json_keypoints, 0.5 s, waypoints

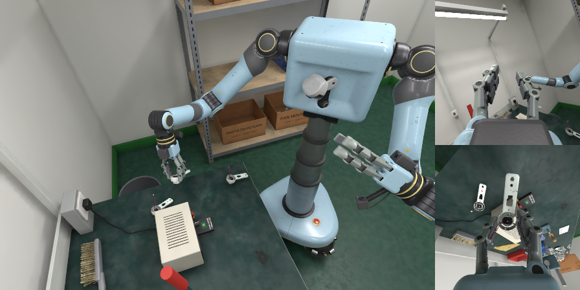R 534 -413 187, 24 21 -95, -25 96 15, 39. L 509 88 541, 4 -90 44, -89 -23 -39, 36. Camera 967 66 942, -60 -38 -70, -47 88 -8
{"right": {"points": [505.6, -438.4, 301.3, 541.7, -441.7, 183.1, 526.8, -385.2, 191.8]}, "left": {"points": [504.3, 195.8, 488.0, 483.9, 81.7, 529.9, 534.2, 94.7, 551.9]}}

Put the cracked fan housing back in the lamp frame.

{"right": {"points": [524.3, -498.7, 236.2, 528.5, -517.7, 115.2, 543.5, -470.6, 118.5]}, "left": {"points": [503.6, 195.8, 487.4, 483.1, 81.7, 529.4, 533.3, 94.8, 551.5]}}
